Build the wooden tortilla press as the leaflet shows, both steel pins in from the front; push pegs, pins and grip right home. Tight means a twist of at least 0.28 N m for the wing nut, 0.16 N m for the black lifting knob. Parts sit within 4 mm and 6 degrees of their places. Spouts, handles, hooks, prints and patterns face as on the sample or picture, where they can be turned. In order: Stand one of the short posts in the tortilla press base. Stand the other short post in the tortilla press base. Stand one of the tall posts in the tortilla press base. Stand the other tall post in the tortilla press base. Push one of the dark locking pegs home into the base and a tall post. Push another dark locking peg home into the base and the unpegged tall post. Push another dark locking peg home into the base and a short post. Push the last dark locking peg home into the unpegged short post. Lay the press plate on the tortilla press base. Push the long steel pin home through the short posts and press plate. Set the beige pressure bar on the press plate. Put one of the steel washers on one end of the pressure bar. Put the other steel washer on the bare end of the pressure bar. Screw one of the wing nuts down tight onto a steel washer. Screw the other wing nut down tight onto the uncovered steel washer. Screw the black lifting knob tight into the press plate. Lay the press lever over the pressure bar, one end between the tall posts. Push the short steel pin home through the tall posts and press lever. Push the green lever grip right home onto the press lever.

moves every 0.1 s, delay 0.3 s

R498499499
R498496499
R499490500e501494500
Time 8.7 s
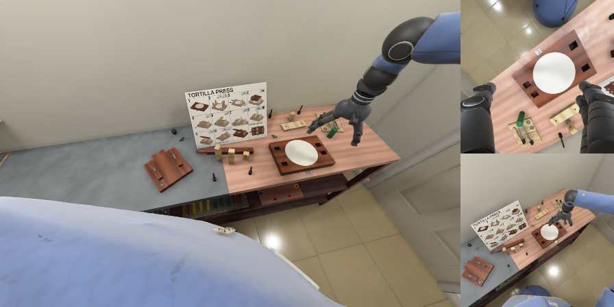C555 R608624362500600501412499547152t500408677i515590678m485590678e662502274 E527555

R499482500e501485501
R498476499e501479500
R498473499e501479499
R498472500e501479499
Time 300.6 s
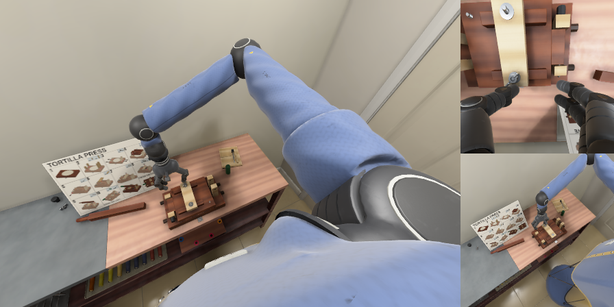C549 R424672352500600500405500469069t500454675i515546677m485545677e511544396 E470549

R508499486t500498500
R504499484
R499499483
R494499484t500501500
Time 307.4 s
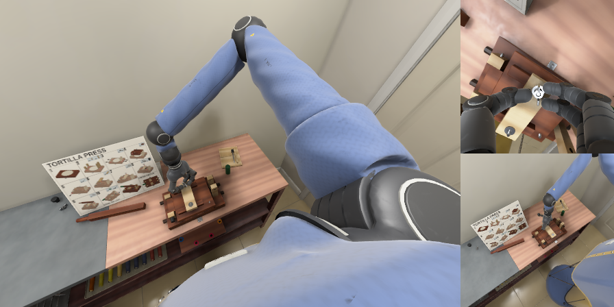C549 R436677350500600500559500580016t500480659i515518660m485518660e512530395 E470549

Rt500505500i500495500m500495500
Rt500504500i500495500m500495500
Rt500498500i500498500m500499500
Rt500505496i500495497m500495497
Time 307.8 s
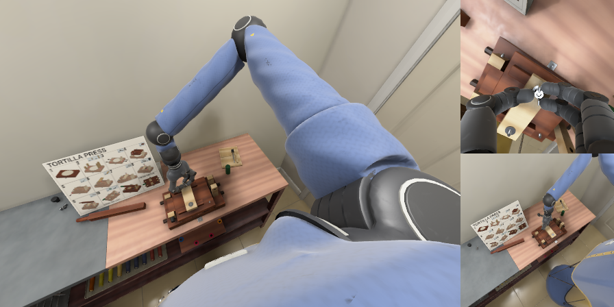C549 R436677350500600500559500580008t500484659i515515660m485515660e513530395 E470549

Rt500512491i500490493m500490493
Rt500517488i500486491m500485491
Rt500516490m500486492
Ri500486492m500486492
Rt500516490
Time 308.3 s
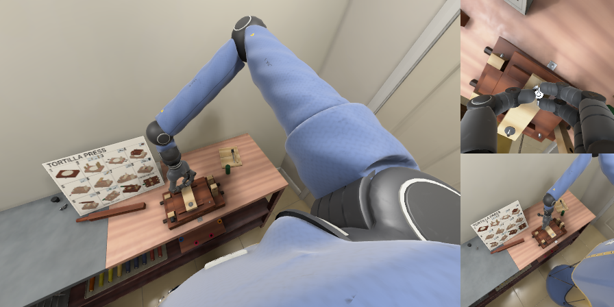C549 R436677350500600500559500580004t500486657i515512659m485513659e513530395 E470549

hold
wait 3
R499498499
hold
hold
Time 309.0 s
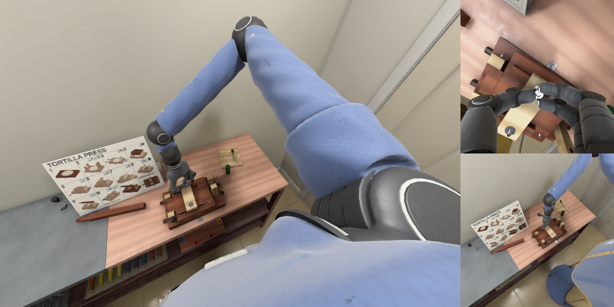C549 R436677350500600499559500580003t500486657i515512659m485512659e513530395 E470549

R499498499501510500500
R498497500501521500500
R498497500501526500500
R498498499501527499500
R499498498501526499500e500505501
R500498498501526500500
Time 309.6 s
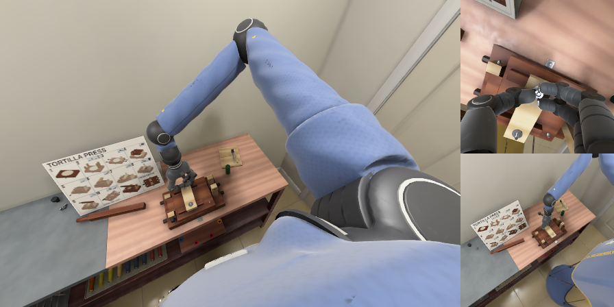C549 R435677351500600500575500566003t500486657i515512659m485512659e514532396 E470549

R500498498501527500500
R500498498500527500500
R499498499500526499500
R499498499501526499500e502505501
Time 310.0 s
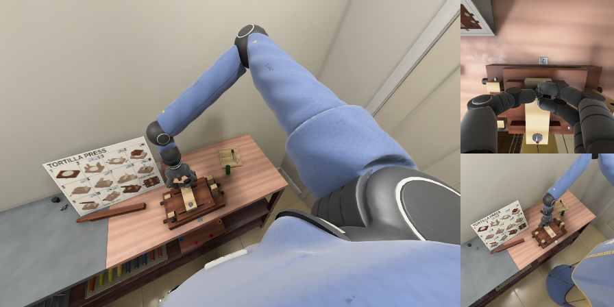C549 R435678351500600500595500531003t500486657i515512659m485513660e515535396 E470549

R499498498501527500500t500516490m500484491
R499498498501527500500
R499498498501527499500
R499498498501526499500
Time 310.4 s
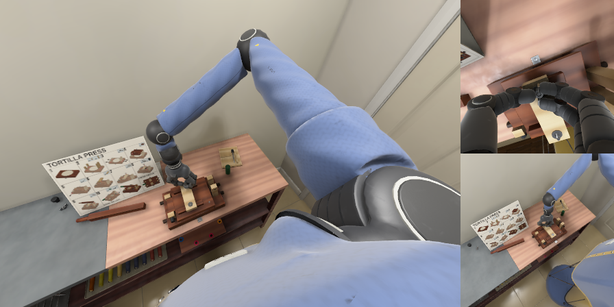C549 R435677351500600500600500491003t500486657i515511659m485514660e517538397 E470549

R499498498500520500500e501503500
R499498498500512500500
R499499498501510499500i500490494m500480489
R499499498501510499500
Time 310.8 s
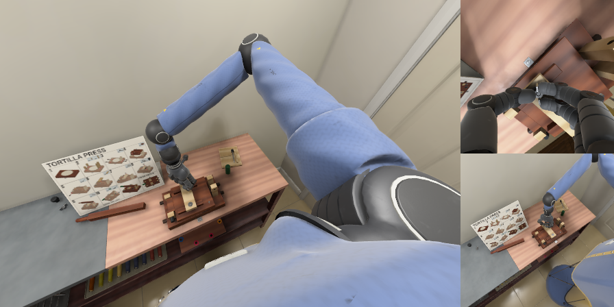C549 R435677351500600500589500454004t500486658i515510659m485515661e518541397 E470549

R499499498500510499500
R499499499500509499500
R499499499500509500500
R500499498500499500500
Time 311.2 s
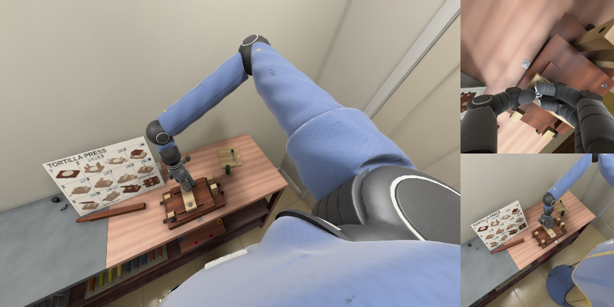C549 R435677351500600501581501442004t500486658i515508659m485516661e518542398 E470549

Ri500492495m500478487
hold
hold
hold
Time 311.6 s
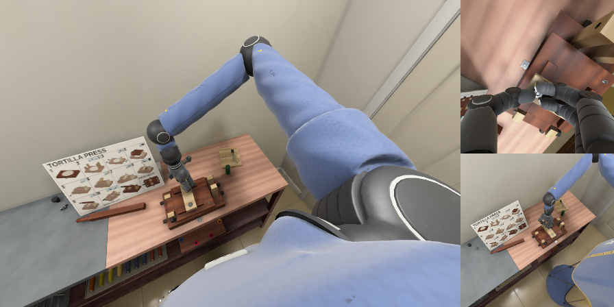C549 R435677351499600500579501439004t500486658i515508659m485516661e519543398 E470549

R499500498500505499500
R499501498500509499500
R499501498500507499500
hold
hold
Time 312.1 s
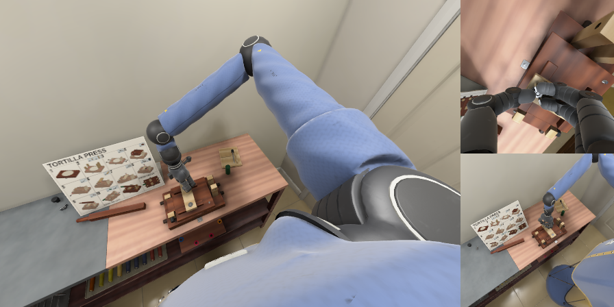C549 R435677351500600500578501437004t500486658i515508659m485516661e519543398 E470549

R498501498499494499500
R498502498499487499500t500513492i500495497m500483490
R498502498499486500500t500504498i500498499m500494497
R498501498499489500500t500499500i500499500m500501500
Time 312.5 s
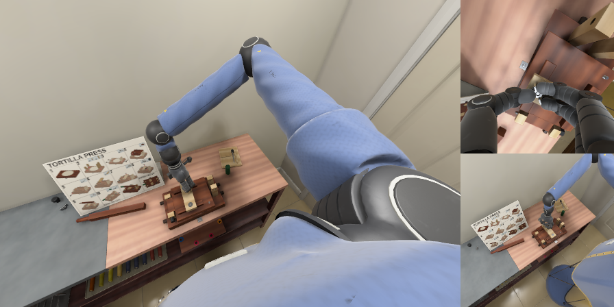C549 R435677351500600501574500433004t500486658i515508659m485517661e519543398 E470549

R499498498500494499500t500497500i500501500m500503500
R499494498t500496500i500502500m500504500e500495500
R499487498500499500500t500495500i500505499m500505500e503490500
R500482498t500492501i500513500m500507500e505489500
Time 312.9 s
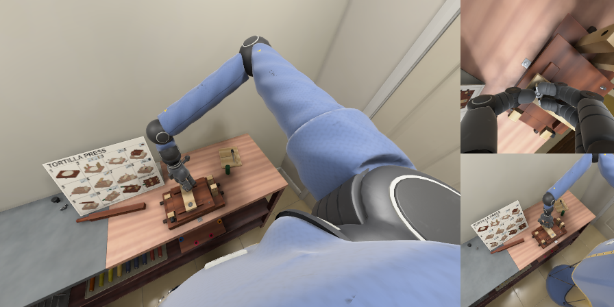C549 R435677351500600499585500448005t500486658i515510659m485516661e519543398 E470549

R500487498m500504500e503492500
R500496499t500496500i500508501m500501499
Ri500502501
hold
